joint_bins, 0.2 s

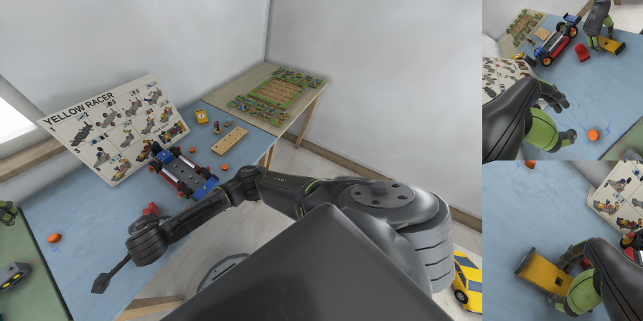R joints 48 1 -87 104 12 -91 75, 347 140 14, 0 2 -100, 95 32 1, 37, tips 14 18 124, 23 70 125, 6 70 124, -9 40 60, -21 39 55. L joints 82 61 -77 61 120 -89 -83, 502 406 179, 0 1 -100, -10 99 1, 34, tips 16 -22 125, 24 -72 126, 6 -72 125, -10 -40 66, -22 -39 60. Torso joints 361. Base. Camera 86 -37 583, 53 -33 -78, -53 -85 0

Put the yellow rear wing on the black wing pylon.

128 128 128 128 128 128 128 60 127 121 130 129 131 129 129 131 129 129 129 127 128 128 127 128 128 128 128 128 128 128 91 128 128 128 128 128 128 128 128 128 128 128 128 128 128 128 128 128 128 128
